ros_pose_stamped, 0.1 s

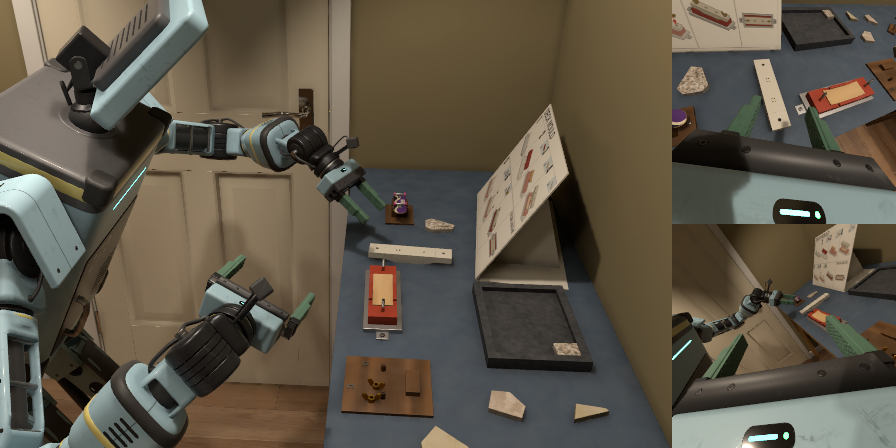R 455 -221 1088, 27 96 -7, 90 -28 -34, 110. L 591 276 958, 72 -40 -57, -49 -87 -1, 62. Base. Camera 613 -1084 1662, -7 88 -48, 100 8 0
right_pose: {position: {x: 0.4545, y: -0.2213, z: 1.0882}, orientation: {x: -0.651, y: -0.335, z: -0.463, w: 0.500}}
right_gripper: {position: 0.1100}
left_pose: {position: {x: 0.5908, y: 0.2761, z: 0.9580}, orientation: {x: 0.857, y: -0.224, z: 0.449, w: 0.114}}
left_gripper: {position: 0.0623}
base: {forward: 0.0000, left: 0.0000, turn_left: 0.000}

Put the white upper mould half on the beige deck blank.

right_pose: {position: {x: 0.4547, y: -0.2216, z: 1.0881}, orientation: {x: -0.650, y: -0.334, z: -0.464, w: 0.500}}
left_pose: {position: {x: 0.6300, y: 0.2657, z: 0.9451}, orientation: {x: 0.878, y: -0.113, z: 0.463, w: 0.052}}
base: {forward: 0.0001, left: 0.0001, turn_left: 0.000}
